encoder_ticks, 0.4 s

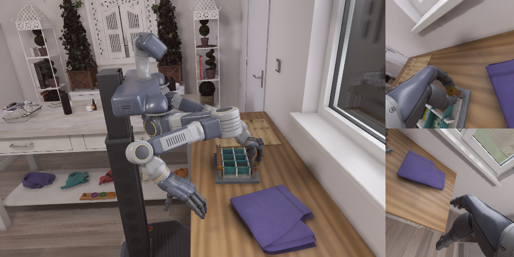R joints 45 101 89 111 -76 -115 -135, 140 -527 202, 0 0 -100, 96 -27 0, 96, tips 15 -12 123, 21 106 124, 4 106 125, -13 107 122, -28 104 102. L joints -30 73 -67 50 26 -105 101, 502 -160 108, 0 0 -100, -84 -54 0, 20, tips 15 -27 125, 24 -62 125, 7 -62 126, -10 -42 56, -22 -42 51. Torso joints 531. Base. Camera 113 -1178 755, 10 91 -40, 99 -13 -5
2554,3203,3061,3311,1186,743,513,96,15,-12,123,21,106,124,4,106,125,-13,107,122,-28,104,102,1711,2882,1281,2620,2345,851,3199,20,15,-27,125,24,-62,125,7,-62,126,-10,-42,56,-22,-42,51,531,0,0,2048

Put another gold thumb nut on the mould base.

2554,3203,3061,3311,1186,744,513,96,15,-12,123,21,106,124,4,106,125,-13,107,122,-28,104,102,1711,2874,1280,2618,2341,859,3201,5,16,-42,121,23,-56,124,6,-55,124,-10,-42,56,-21,-42,51,531,0,0,2048
